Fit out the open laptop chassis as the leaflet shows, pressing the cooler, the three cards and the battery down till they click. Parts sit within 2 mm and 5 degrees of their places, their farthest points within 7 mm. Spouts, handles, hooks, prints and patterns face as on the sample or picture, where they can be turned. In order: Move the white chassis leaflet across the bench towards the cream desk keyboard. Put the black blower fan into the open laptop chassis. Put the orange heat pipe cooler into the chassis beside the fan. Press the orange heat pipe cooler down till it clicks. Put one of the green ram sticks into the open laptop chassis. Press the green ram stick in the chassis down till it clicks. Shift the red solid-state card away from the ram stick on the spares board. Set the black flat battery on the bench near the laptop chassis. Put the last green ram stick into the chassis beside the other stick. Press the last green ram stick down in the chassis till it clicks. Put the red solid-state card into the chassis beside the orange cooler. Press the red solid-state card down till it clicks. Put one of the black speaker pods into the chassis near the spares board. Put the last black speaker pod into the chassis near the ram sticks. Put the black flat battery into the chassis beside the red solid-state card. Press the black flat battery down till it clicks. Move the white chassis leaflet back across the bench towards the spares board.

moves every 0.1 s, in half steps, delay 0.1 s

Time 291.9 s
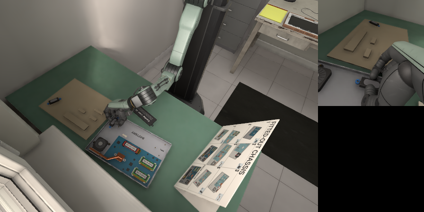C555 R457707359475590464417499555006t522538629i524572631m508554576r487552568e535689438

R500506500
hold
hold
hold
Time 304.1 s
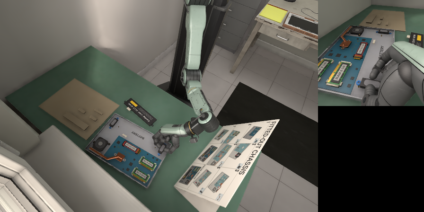C555 R519704324470583453417502556006t523538629i524572631m508554576r487551567e559681420

hold
R500502500499498497500
R500504500499494497500
R500508500
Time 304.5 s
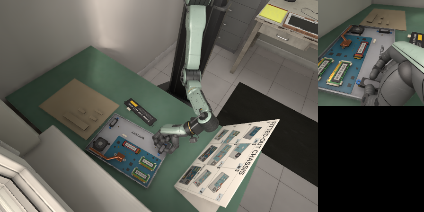C555 R519705324472583452416503554006t523538629i524572631m508554576r487551567e558681421

R500510500500498500500
R500510500
R500510500
R500508500
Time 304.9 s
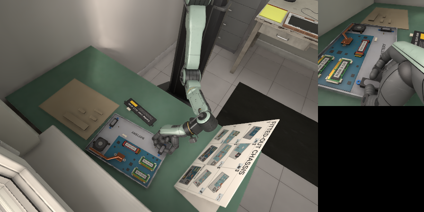C555 R519707324473583452415503553006t523538629i524572631m508554576r487551567e558682422

R500506500
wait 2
Rt501505498i501495498
Rt500502499i500498499
Rt500499500i500501500
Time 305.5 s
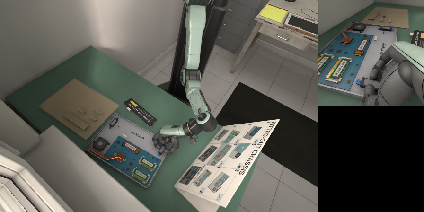C555 R519707324473584452415503553006t523538629i524572631m508554576r487551567e558682422

hold
R500502500498500499500t500498500i500502500
hold
Rt500498500i500502500
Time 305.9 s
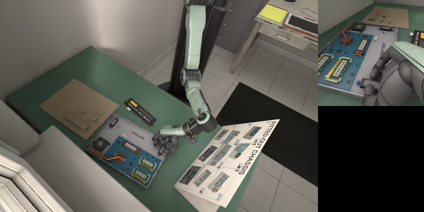C555 R519707324473583452415504553008t523536629i524573631m508554576r487551567e558682422

Rt500499500
R500500500t500501500
R500494500t500501500
R503484499
R513474502i500501500m500499503r500499502
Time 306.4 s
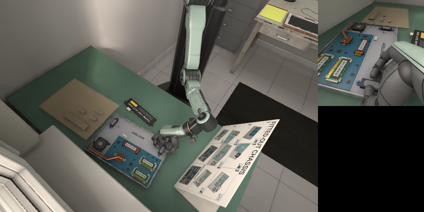C555 R519706324473583452415504553009t523536629i524575631m508554576r487551567e558682422

R522472504m500499507r500499506
R524480505t500501500m500500507r500498509
R518490504i500500499m500500507r500498508
R508496502m500500507r500499506
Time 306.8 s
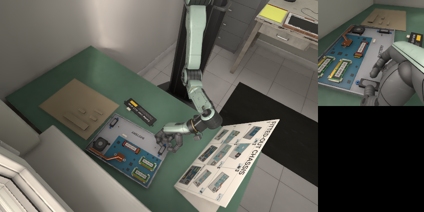C555 R524701325473583451415504553009t523536629i524576631m508553583r487549575e560682421

hold
hold
R498492504500494500500t499496500i499504500r500500501
R494486508502488501500t499492501i498508500
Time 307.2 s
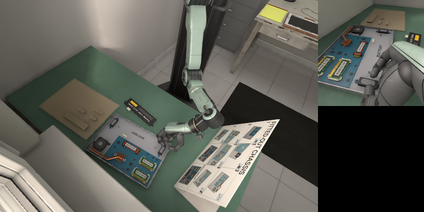C555 R524701325474583451415504553008t523537629i524576630m508553589r487549579e560682422

R484484523503480499500t500490501i499510500m499500501
R473484538504470497500t500490501i499510500
R461486552504460500500t499490504i498509504
R457490561504454500500
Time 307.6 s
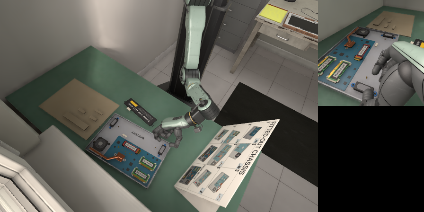C555 R520697331484585449406504535026t522525630i522588631m507553590r487549580e556689433

R452494572506450501500i499503503
R445496578505446503500
R446498576505446503500t499500500
R450500571505450503500
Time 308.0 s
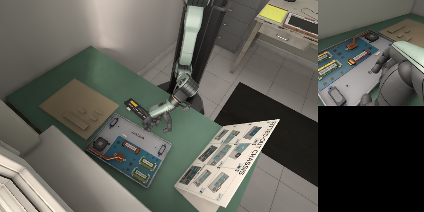C555 R510696348504587451400502496034t521519633i521592635m507553590r487549580e550697453

R454502567505454504500
R459504562503456504500
R460504561503458504500t501500500
R458506560503458504500
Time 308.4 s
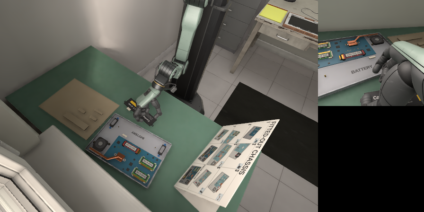C555 R500697363519589458408501461033t520520633i521592635m507553590r487549580e547699466

R459510558503456504500
R464516552503460504500
R471520542502466505500
R483522527503474504500
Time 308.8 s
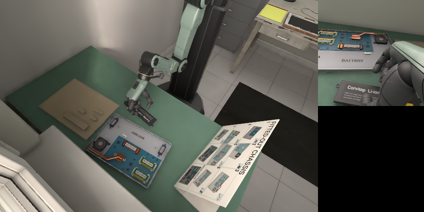C555 R492699376528590466425499434033t521520633i521592635m507553590r487549580e545699469

R491516514502484501500
R496510505
R500504500500498500500
hold
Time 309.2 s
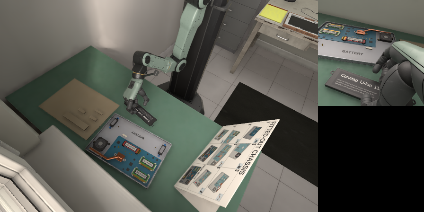C555 R490703379530590470432498427033t521520633i521592635m507553590r487549580e544699470

R500500500
hold
R500504500
R502512501501502503500
R502520501
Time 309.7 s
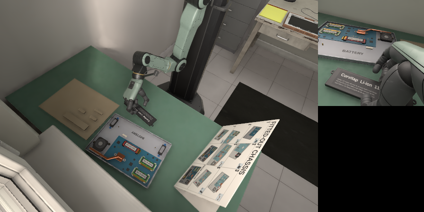C555 R490703378530591470432498427033t521520633i521592635m507553590r487549580e545699470

R501524498
R500526500
R500520500
R500510500
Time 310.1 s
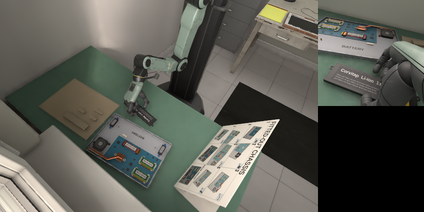C555 R490709379529591470432498427033t521520633i521592635m507553590r487549580e547699472

hold
R500502500
Rt499500500
hold
Rt500503496i501497496
Rt500505496i501495496
Rt500502499i500499499
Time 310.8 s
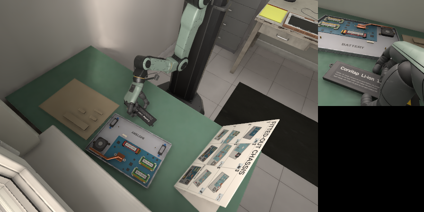C555 R491709379529591470432498427031t521522631i521591632m507553590r487549580e547700472

Rt500502501i500497501m501500499r500500499
Rm501500497r500500498
Rt500503500i500496499r500500497
R500498500m500500497
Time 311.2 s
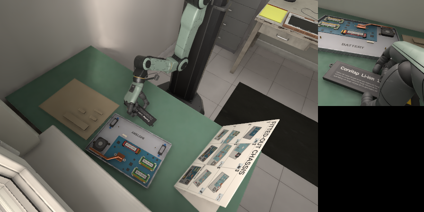C555 R490709378529591470432498427030t521522631i521590633m508553588r487549578e547699472

R500494500r500500498
R500488500t500503499
R500480500i500498499
R500474500t500503499i500497499m500500499
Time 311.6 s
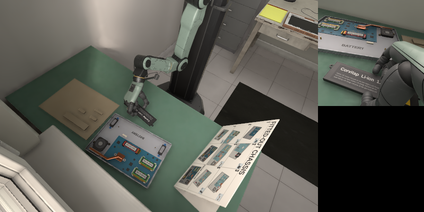C555 R490707379529591470432498427028t521524631i522588632m508553586r487549576e546699471

R500476500t501504498i501495497m500500498r500501499
R500484500t501505497r500501498
R500492500t500498499i500497500m500500505r500499504
Rt500499500i500497502r500499505
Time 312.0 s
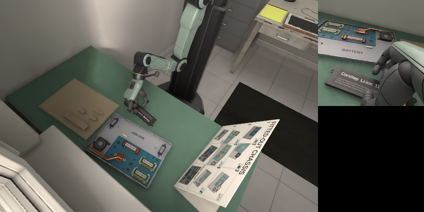C555 R490703379529591470432498427021t522528629i523583629m508553584r487549575e545699470

Rt500503500i500496501
Ri501495500
Rt501505500i501495500
Rt500504500i500495500
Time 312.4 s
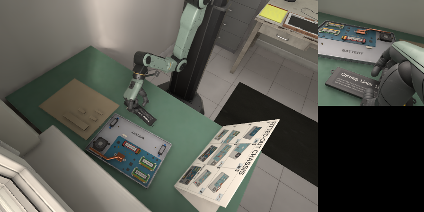C555 R490703379529591470432498427016t522531629i523578631m508553589r487548580e545699470

Ri500495500
Rt500503500i501495500
Rt500503500i501495500
Rt500504500i501495500
